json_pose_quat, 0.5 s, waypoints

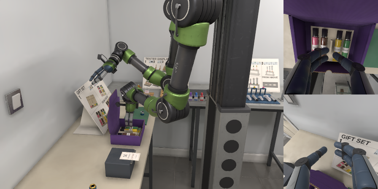R 521 -223 1178, 72 26 -64, 34 -94 0, 18, tips 0 -18 146, 12 17 147, -12 17 147. L 334 -214 928, 9 -1 -100, -11 -99 0, 9, tips 0 13 145, 12 -13 146, -12 -13 146. Base. Camera 216 977 1531, 4 -94 -34, -100 -3 -2
{"right": {"position": [0.521, -0.223, 1.178], "rotation": [0.073, -0.892, -0.158, -0.416], "gripper": 0.018, "thumb": [0.000, -0.018, 0.146], "index": [0.012, 0.017, 0.147], "middle": [-0.012, 0.017, 0.147]}, "left": {"position": [0.334, -0.214, 0.928], "rotation": [0.002, 0.997, -0.056, 0.044], "gripper": 0.009, "thumb": [0.000, 0.013, 0.145], "index": [0.012, -0.013, 0.146], "middle": [-0.012, -0.013, 0.146]}, "base": [0.000, 0.000, 0.000]}

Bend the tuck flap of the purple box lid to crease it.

{"right": {"thumb": [0.000, -0.017, 0.145]}, "left": {"position": [0.335, -0.214, 0.950], "rotation": [0.001, 0.998, -0.055, 0.043], "gripper": 0.013, "thumb": [0.000, 0.015, 0.145], "index": [0.012, -0.015, 0.146], "middle": [-0.012, -0.015, 0.146]}}
